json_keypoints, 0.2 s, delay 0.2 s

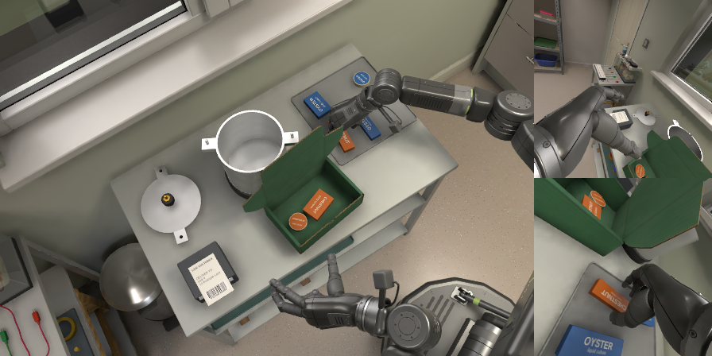R 675 -245 44, 17 -11 -98, 52 85 0, 37, tips 15 10 125, 15 81 126, 6 44 74, -10 40 66, -22 39 59. L 485 219 412, 74 -38 -56, -48 -88 -3, 96, tips 15 12 123, 24 -105 124, 6 -106 125, -10 -40 67, -21 -39 59. Base. Camera 366 349 1294, 30 -26 -92, -81 -58 -10
{"right": {"points": [654.7, -232.5, 161.6, 660.6, -269.6, 44.2, 690.1, -221.2, 44.1], "thumb": [15.0, 10.5, 124.8], "index": [14.7, 80.7, 125.6], "middle": [6.1, 43.6, 74.0], "ring": [-9.6, 40.3, 65.6], "little": [-21.6, 39.4, 59.0]}, "left": {"points": [396.7, 265.3, 479.0, 457.3, 168.5, 410.4, 512.6, 270.4, 413.4], "thumb": [15.1, 12.3, 123.0], "index": [23.9, -105.4, 124.3], "middle": [5.9, -106.2, 125.3], "ring": [-10.0, -40.2, 66.5], "little": [-21.0, -38.7, 59.4]}, "base": [0.0, 0.0, 0.000]}

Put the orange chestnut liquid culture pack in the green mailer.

{"right": {"points": [657.3, -231.4, 140.3, 664.8, -266.5, 23.0, 691.5, -223.1, 22.8], "thumb": [14.9, 14.3, 124.8], "index": [15.3, 75.6, 125.6], "middle": [6.1, 43.6, 73.8], "ring": [-9.6, 40.4, 65.7], "little": [-21.4, 39.4, 59.1]}, "left": {"points": [396.6, 265.5, 479.0, 457.3, 168.6, 410.5, 512.6, 270.6, 413.5], "thumb": [15.0, 12.0, 123.1], "index": [23.6, -105.6, 124.3], "middle": [5.5, -106.2, 125.3], "ring": [-10.1, -40.5, 66.1], "little": [-20.7, -38.7, 59.4]}, "base": [0.1, 0.2, 0.000]}
